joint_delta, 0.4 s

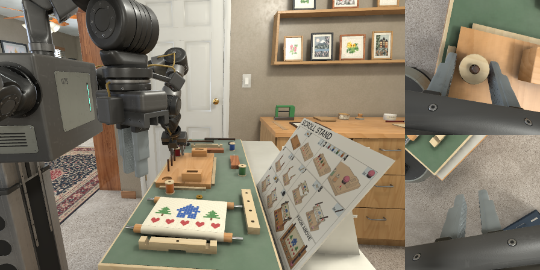R joints 147 54 -134 125 -79 29 -81, 401 -399 264, -1 0 -100, 79 -61 0, 18. L joints 108 10 -136 124 -75 -2 98, 424 288 58, 7 51 -86, 99 -14 0, 42. Torso joints 712. Base. Camera 490 -741 399, 5 97 -24, 100 -6 -1

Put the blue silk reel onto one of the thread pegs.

R500501500501500499501500 L532501502518505522500500 B500500500
